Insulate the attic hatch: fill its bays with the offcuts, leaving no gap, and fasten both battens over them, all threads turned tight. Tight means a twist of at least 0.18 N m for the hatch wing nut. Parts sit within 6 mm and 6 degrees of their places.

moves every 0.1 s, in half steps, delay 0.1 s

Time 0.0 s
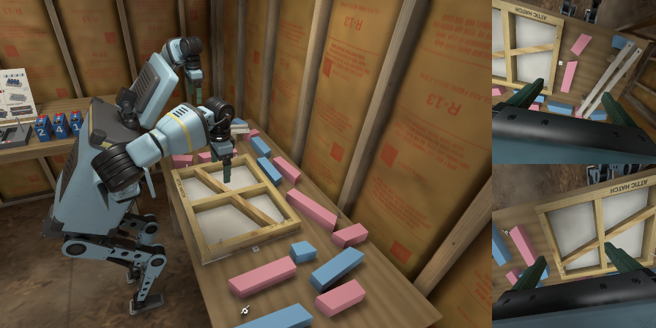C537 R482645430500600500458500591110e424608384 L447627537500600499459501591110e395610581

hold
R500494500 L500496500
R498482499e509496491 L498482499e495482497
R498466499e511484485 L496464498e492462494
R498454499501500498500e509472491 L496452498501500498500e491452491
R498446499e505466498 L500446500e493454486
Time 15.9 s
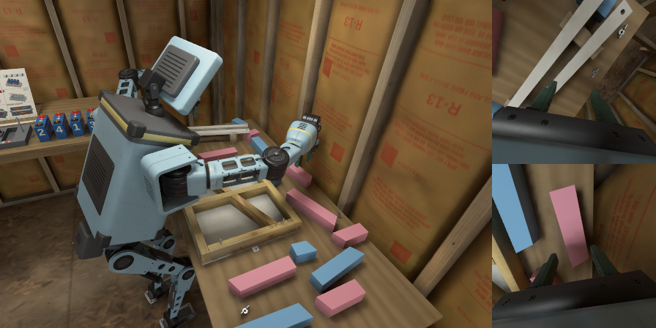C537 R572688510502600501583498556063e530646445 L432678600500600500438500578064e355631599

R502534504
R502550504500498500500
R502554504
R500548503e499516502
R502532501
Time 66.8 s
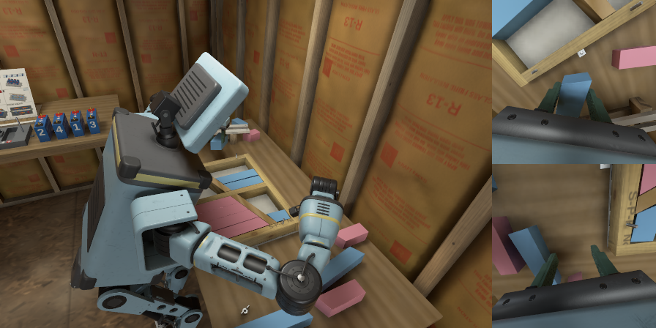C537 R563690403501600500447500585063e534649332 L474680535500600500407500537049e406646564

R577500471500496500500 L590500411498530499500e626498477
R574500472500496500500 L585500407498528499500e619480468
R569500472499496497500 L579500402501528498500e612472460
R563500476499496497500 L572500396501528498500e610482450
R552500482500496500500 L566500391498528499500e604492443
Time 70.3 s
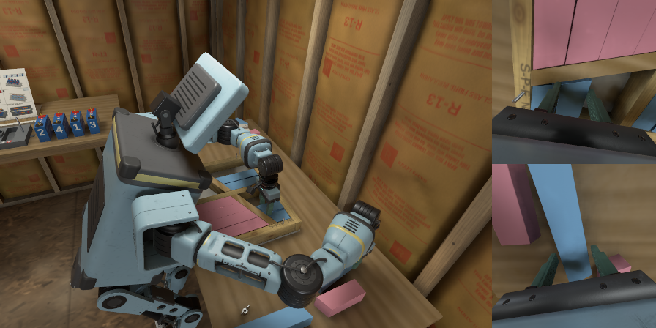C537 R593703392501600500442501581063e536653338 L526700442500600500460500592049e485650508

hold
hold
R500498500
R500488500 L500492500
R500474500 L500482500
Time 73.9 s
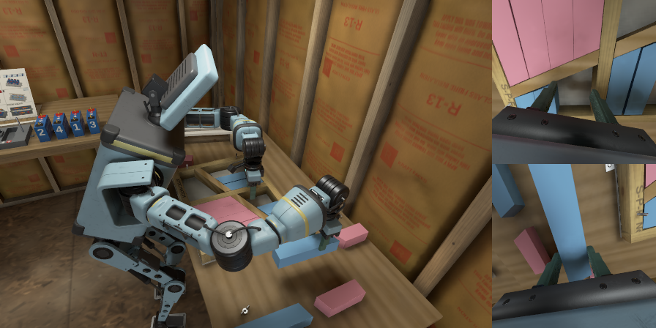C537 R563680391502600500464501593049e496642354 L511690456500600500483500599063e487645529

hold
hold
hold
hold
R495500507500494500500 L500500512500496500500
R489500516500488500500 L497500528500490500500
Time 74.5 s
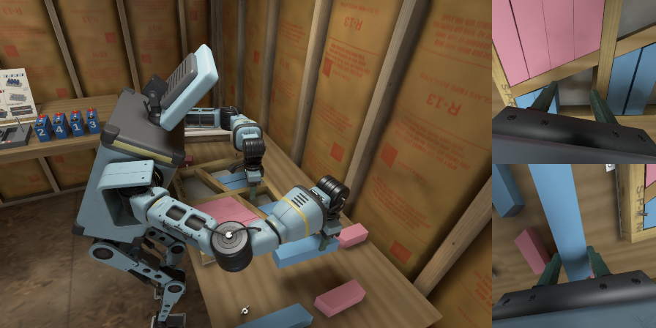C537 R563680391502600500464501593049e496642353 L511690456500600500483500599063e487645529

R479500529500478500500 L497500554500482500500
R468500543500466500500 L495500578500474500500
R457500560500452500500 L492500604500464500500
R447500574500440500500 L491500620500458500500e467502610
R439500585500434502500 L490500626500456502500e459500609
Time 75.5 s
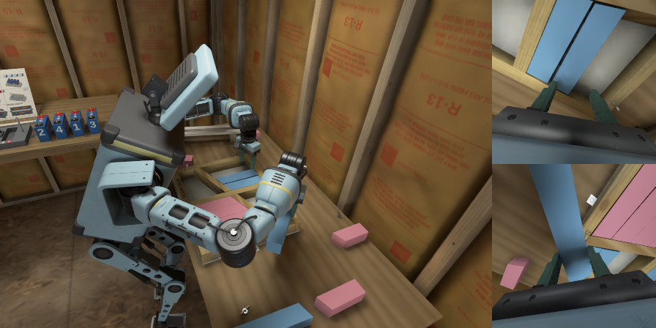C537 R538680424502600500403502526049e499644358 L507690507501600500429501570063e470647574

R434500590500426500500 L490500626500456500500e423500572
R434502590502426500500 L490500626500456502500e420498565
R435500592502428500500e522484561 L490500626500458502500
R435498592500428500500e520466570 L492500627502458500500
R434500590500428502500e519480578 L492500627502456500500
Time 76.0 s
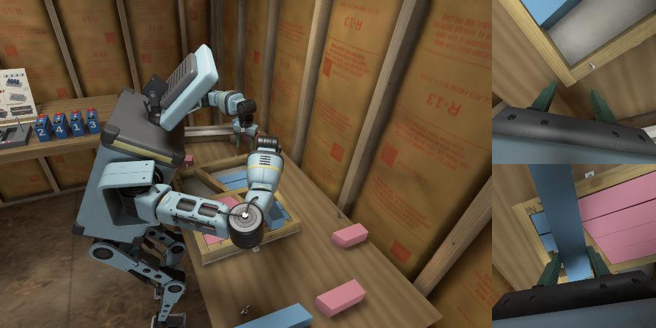C537 R520680448502600500409502458049e505643373 L505690542500600499407501536063e448647594

R434500590500428502500e516494582 L492500627502456500500
R434500590500428500500e513500590 L490500626500456500500
R434498590500428500500e507494590 L491500624500456500500
R434500590500428500500 L491500624500456500500
R434500590502426500500 L492500627502456500500
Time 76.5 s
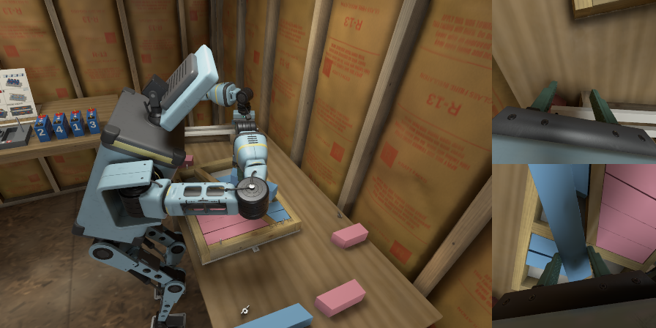C537 R501681472502600499457500410049e509639396 L503690576500600499400500495063e430646602

R436502590502428500500 L492502627502456500500
R438498589500430500500 L492498627502456498500
R444500578500438500500 L491500624502458498500
R452502565502448500500 L491500622500458500500
R465514547502460500500 L493498608500462500500
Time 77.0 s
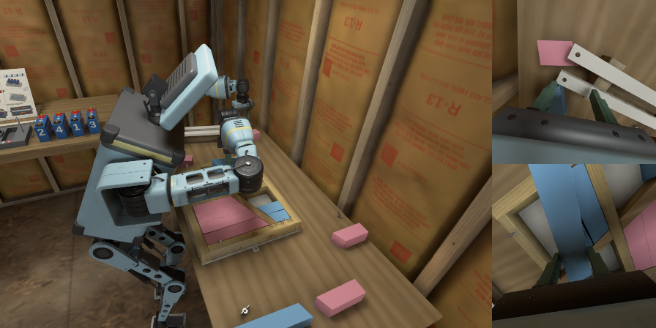C537 R484681495502600499521499402049e506639422 L501690610500600500411500455063e424646604

R476524532500474500500 L495498588502470500500e517492495
R487528516500486500500 L498500560502480500500
R495524505 L500500536502488498500
R500514500 L502500514502494498500
hold
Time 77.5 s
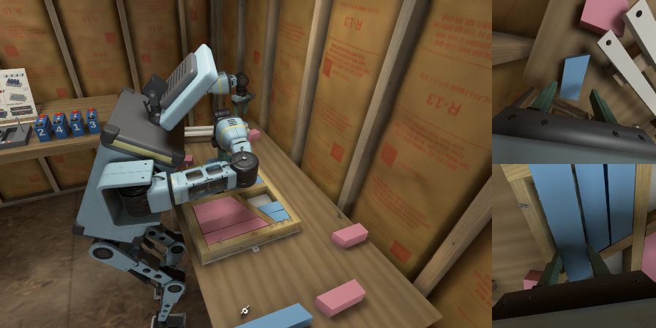C537 R478686503502600500543499410049e503643431 L499690631500600499425499434063e428645603

R500500498
Re500492498
hold
hold
R500508500 L500516500
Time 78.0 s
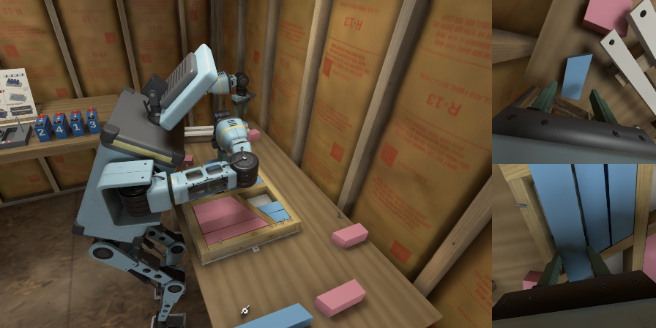C537 R478687503502600500542499409049e503642430 L499690632501600500426500433063e428645603

R500516500 L502532500
R500522500 L500548500
R500524500500498498500 L500554498500498500500
R500530498 L500546498
R503534496500500500500 L500530498
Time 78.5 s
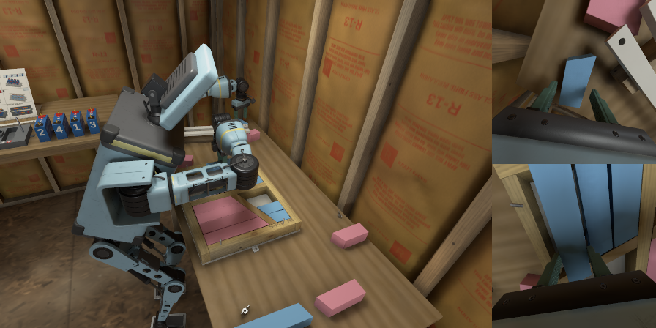C537 R478691503503600500543499410049e503644430 L500700632501600500426500432063e428648603

R505534493 L500516500
R506530491
R506522491
R506514491
hold
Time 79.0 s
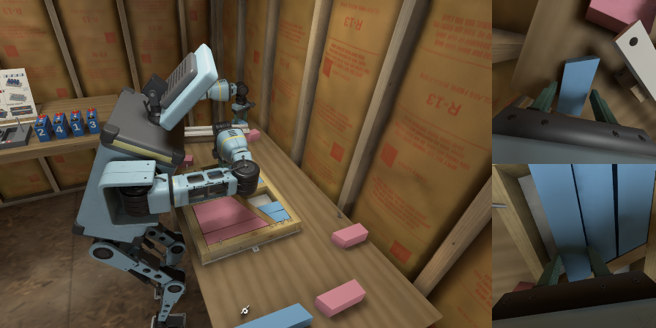C537 R479699501503600500543499410049e504649428 L500704632501600500426500432063e428650603

hold
R500500500500500500514 L500500500500500500484
hold
hold
hold
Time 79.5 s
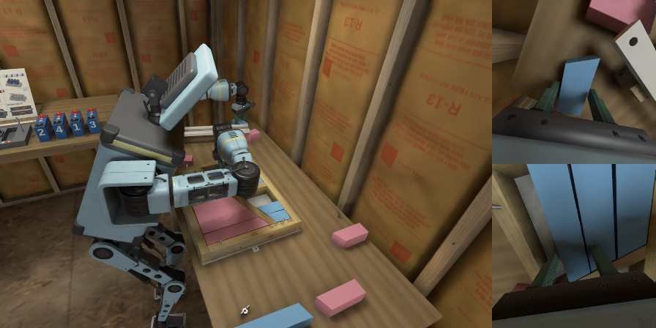C537 R480700501503600500543499410063e504649427 L500704632501600500426500432050e428650603

R502500502 L500498500
R509498506496500499500 L500488500500500500497
R519496509492500497500 L500474500
R524498514489500494500 L500450500
R528504515485500493500 L502430500
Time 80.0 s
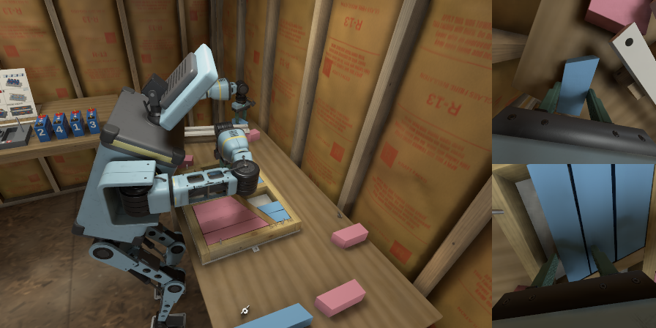C537 R482699502504600497543496410063e503649429 L500701632501600500426500432048e428649603

R523506508483500491500 L502420500
R516506501483500491500 L500424500
R509502495 L498444500e508474499
R506500489e502492498 L500464500
R506500487500500500500 L500482500
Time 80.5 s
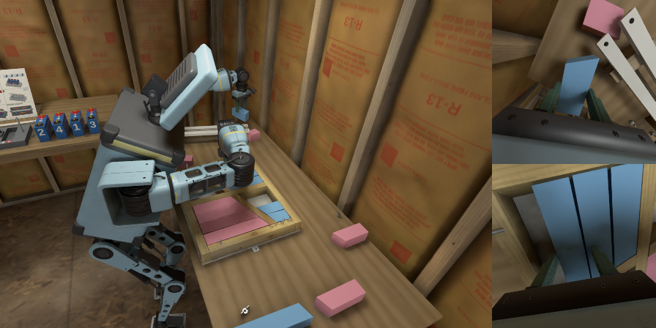C537 R487701503510598484542481411063e500647437 L500683632501600500426500432048e429643602

R506500491
R501502494
hold
R497498504502500500500
R496496510504500501500
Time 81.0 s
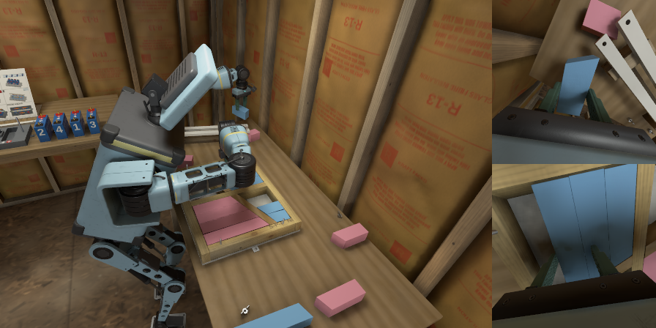C537 R488701501510598484542481411063e501646434 L500681632501600500426500432048e430641602

R496490510506500503500
R497482506508500503500
R499468504513500506500
R499456504519500509500
R497462504517500507500
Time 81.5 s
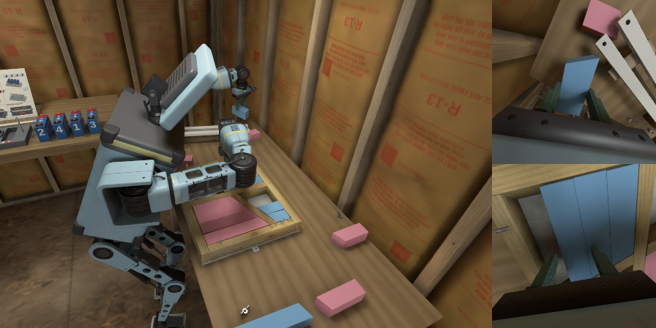C537 R487696503507599491542489410063e502645432 L500681632501600500426500432048e430641602

R498476502511500504500
R500488502
hold
hold
hold
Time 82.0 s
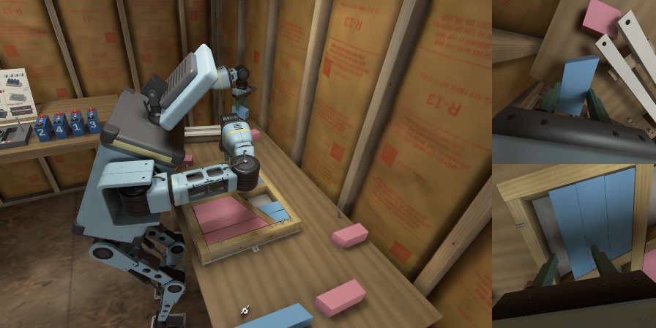C537 R487690504503600500543499410063e504644428 L500680632501600500426500432048e430641602

R502502490500506500500 L502500486500504500500
R506502477500514500500 L505500470500510500500
R514500454500526500500 L508500443500518500500
R522498433500536502500 L512500417500526500500
R528500409500550502500e522498410 L515498391500534500500
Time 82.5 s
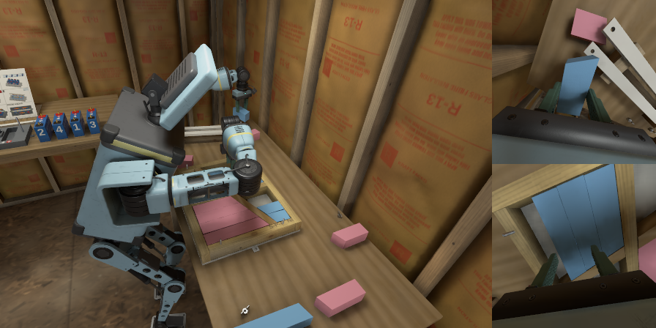C537 R488690499503600500533499406063e505644423 L501681625501600500422501438048e428642603

R533500392500560500500 L517498377498538502500
R535500382500566500500 L518500371498540502500
R535500380500566500500 L521500370500540500500
R537500381498566502500 L519500369500540500500
R537500381498568502500e482498379 L518500371498540502500e541496485
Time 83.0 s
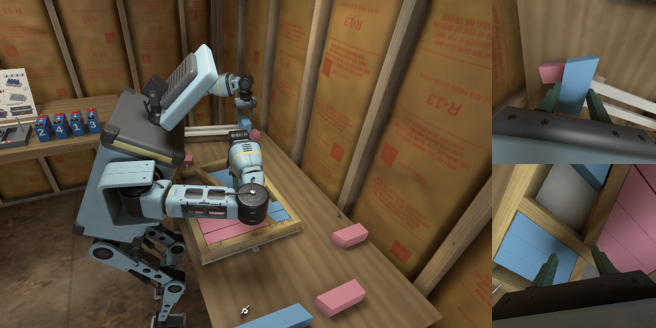C537 R497690470503600500478501402063e509645394 L505680593500600500405501469048e430644602

R537500381500568500500e471494377 L518500371498540502500e550494480
R535500380500566500500 L519498369498540500500e559496474
R535500380498566500500 L519500369498540500500e567500467
R537500381498568502500 L518500371500540500500e570502461
R539498381500568500500 L518500373500540500500e573498454
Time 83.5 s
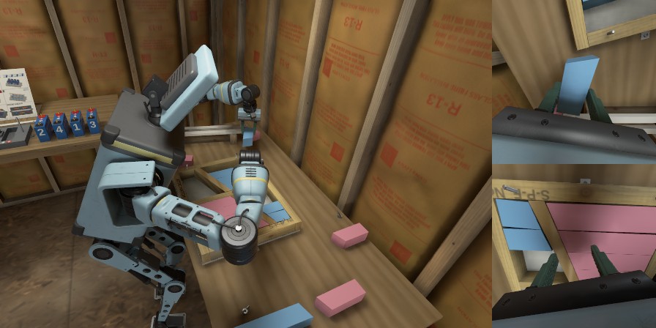C537 R507691438502600500424501434063e500646361 L510680558500600500400500506048e444643596

R537500379500566500500 L518500371498540500500e574498446
R535500380500566500500 L519500369498540500500e578496434
R535500380498566500500 L518500371500540500500e575496428
R535502380498566500500 L518500373500540500500e573498421
R537500381500568500500 L520500372498540500500e570494411
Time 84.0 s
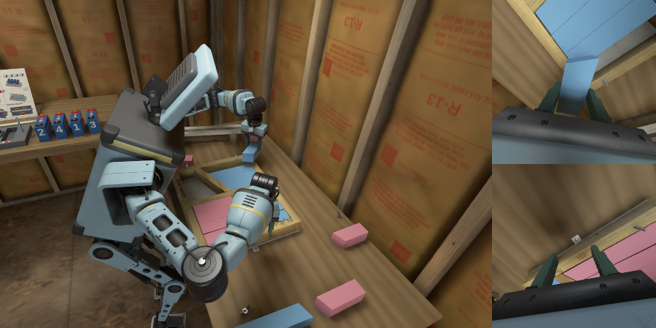C537 R518690402502600500400502499063e482645337 L515680519500600500412500547048e465643580

R537500381500568500500 L520502372500540500500e565494404
R537500381500566500500 L518498371500540500500e558492398
R535502380500566500500 L518500371500540500500e548494397
R535500380498566500500 L518498371498540500500e542492389
R535500382498566500500 L518500375498540500500e534494386
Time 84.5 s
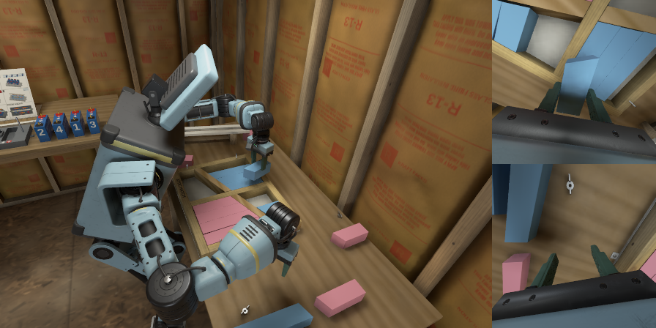C537 R529690370501600500419501559063e466645325 L520680484500600501435499576048e482641553

R534500388500562500500 L516502383498538500500e523494392
R529498404500554500500 L512510405500530500500
R524498423498544500500 L510518431500522498500
R517502450498530500500 L506530463
R511500471498518500500 L502530486498504500500
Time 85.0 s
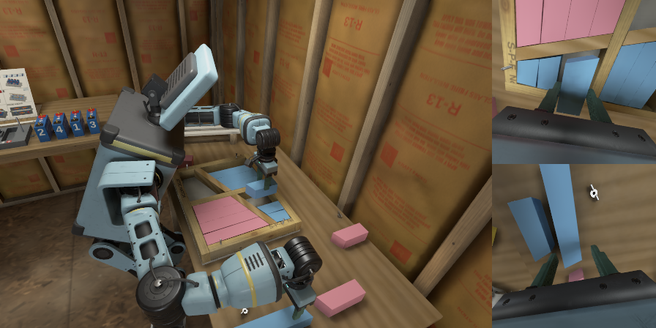C537 R537690344501600500458500591063e462645323 L523683458499600501459499591048e487640526

R504498487 L500518498
hold
R500500500
L500500500
R500504502
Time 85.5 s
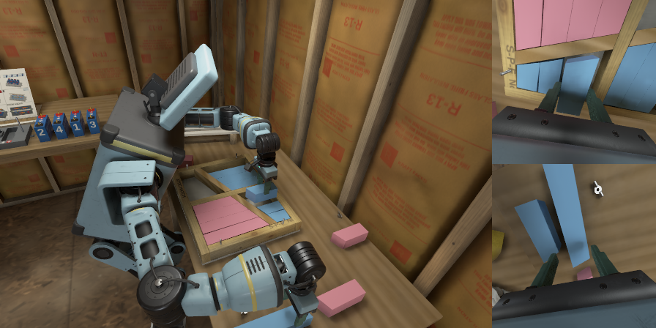C537 R538690341501600500463500593063e462645323 L523686457499600500460500592048e488643525

R497516504 L500508502500500498500
R495530503 L500514502
R495546503500500498500 L500520500
R495556505 L500526500
R495548503 L500532498
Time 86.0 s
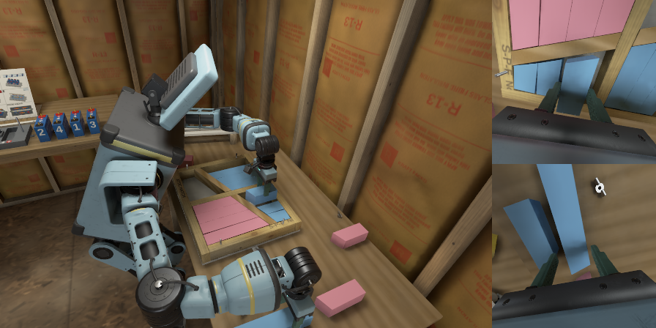C537 R537698342501600500463501593063e461646323 L523690457500600500460500592048e488644526

R498530500 L502534498
R498514500 L503534494
L505532493
R500500500 L505524493
L503516492
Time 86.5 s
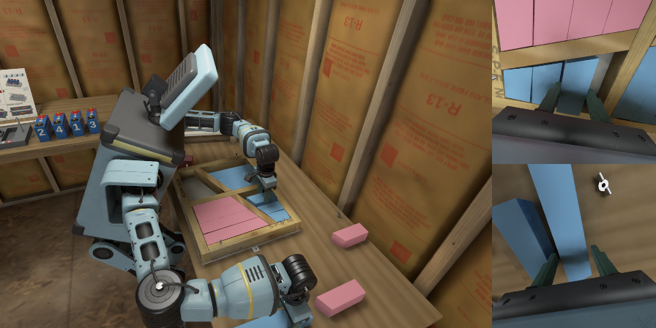C537 R536704343501600500463500593063e461647323 L524699456500600500460500592048e488649525

hold
R500500500
R500500500500500500484 L502500500500500500515
hold
L500500500
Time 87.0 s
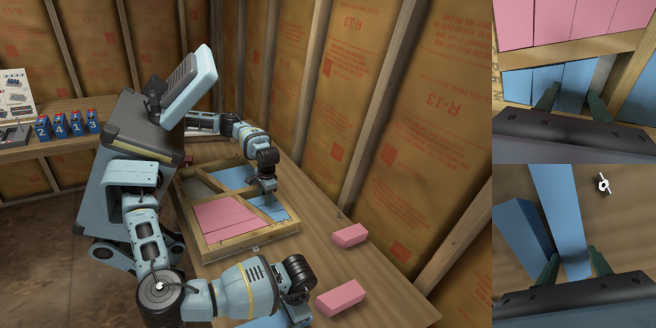C537 R537704343501600500463500593054e461647323 L524700455500600500460500592055e487650523

hold
R500498500 L500500502498500500500
R500488500 L501500504489500494500e501500527
R500474500 L505502505481500491500
R500450502 L507502505479500490500
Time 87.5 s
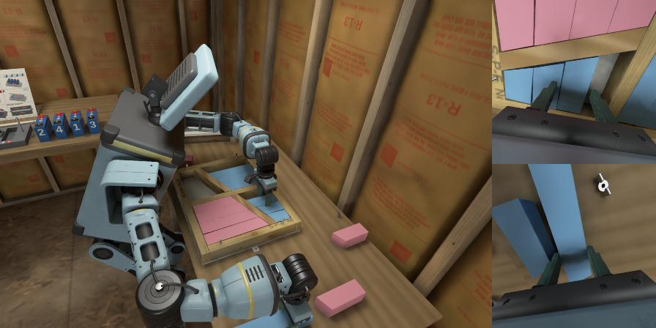C537 R537703343501600500463500593049e461647323 L525700455502600497460504592063e487650526

R500430500 L508504499481500493500
R500420500 L507504493489500496500
R500424500 L506502487
R500442500 L506500487
R500466500 L504500489
